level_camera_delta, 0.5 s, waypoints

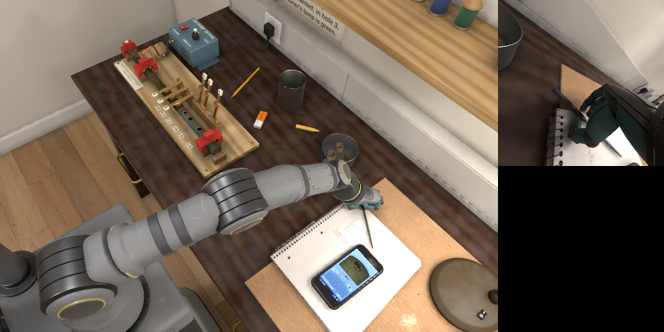R 294 889 463, 4 100 0, 100 -4 4, 9, tips 14 24 90, 15 55 91, 5 37 63. Base. Camera 884, 0 83 56, 100 0 0

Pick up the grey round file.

R501501500500500500493t500504501i500494500m500500500 B500500500
